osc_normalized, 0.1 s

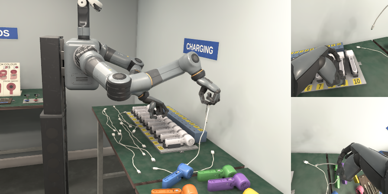R 620 -377 292, 0 4 -100, 89 -46 -2, 0, tips 17 38 108, 24 50 109, 6 45 63, -14 43 56. L 446 -155 152, 16 -38 -91, -92 -40 1, 15, tips 18 -24 108, 26 -69 109, 6 -44 75, -13 -41 67. Base. Camera 124 -1480 627, 17 95 -25, 98 -17 5

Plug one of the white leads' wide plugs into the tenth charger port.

[0.000, 0.000, 0.000, 0.000, 0.000, 0.000, 1.00, 0.000, 0.000, 0.000, 0.000, 0.000, 0.000, 0.000, 0.000, 0.000, 0.000, 0.000, 0.000, 0.000, 0.000, 0.000, 0.000, 0.000, 0.000, 0.68, 0.000, 0.000, 0.000, 0.000, 0.000, 0.000, 0.000, 0.000, 0.000, 0.000, 0.000, 0.000, 0.000, 0.000, 0.000]
